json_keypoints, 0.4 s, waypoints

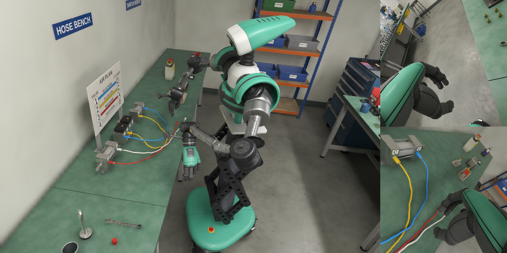R 337 -265 171, -1 0 -100, 4 -100 0, 32, tips 15 23 125, 24 70 125, 6 70 125, -10 40 66, -21 39 60. L 311 298 173, 0 0 -100, 5 -100 0, 32, tips 15 -23 124, 24 -71 125, 6 -71 125, -10 -40 66, -22 -39 59. Base. Camera 459 1107 992, -15 -82 -56, -99 14 6
{"right": {"points": [337.7, -264.7, 290.7, 335.7, -238.6, 170.7, 337.6, -290.6, 170.6], "thumb": [15.3, 23.4, 124.6], "index": [23.9, 70.5, 125.1], "middle": [6.3, 70.4, 124.9], "ring": [-9.7, 40.0, 65.7], "little": [-21.3, 39.4, 59.7]}, "left": {"points": [311.2, 297.5, 293.0, 312.6, 271.6, 172.9, 310.0, 323.8, 173.0], "thumb": [15.4, -23.4, 124.5], "index": [23.6, -70.8, 125.1], "middle": [6.4, -70.6, 125.1], "ring": [-9.8, -40.3, 65.8], "little": [-21.5, -38.9, 59.4]}, "base": [0.0, 0.0, 0.000]}

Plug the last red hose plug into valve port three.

{"right": {"points": [337.2, -263.5, 291.1, 335.3, -237.6, 171.1, 337.2, -289.6, 171.1], "thumb": [15.1, 22.9, 124.4], "index": [23.9, 70.4, 125.1], "middle": [6.3, 70.8, 124.9], "ring": [-9.7, 39.9, 65.7], "little": [-21.1, 39.4, 59.8]}, "left": {"points": [310.6, 298.6, 292.8, 312.1, 272.6, 172.8, 309.5, 324.8, 172.8], "thumb": [15.3, -23.0, 124.3], "index": [23.6, -70.8, 125.0], "middle": [6.3, -71.4, 124.9], "ring": [-9.8, -40.3, 65.9], "little": [-20.9, -38.7, 59.1]}, "base": [-24.0, -38.3, -0.165]}
